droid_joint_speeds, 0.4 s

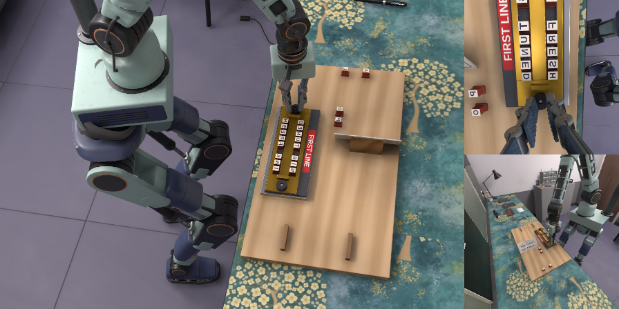R joints 27 27 21 131 -23 25 -75, 385 -48 72, 0 0 -100, -100 2 0, 15. Torso joints 324. Camera 319 -952 1270, -6 54 -84, 99 -5 -11

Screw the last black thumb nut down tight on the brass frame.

[-0.46, -0.05, -0.53, 0.01, 0.64, -0.07, 1.64, 0.89, 0.000]
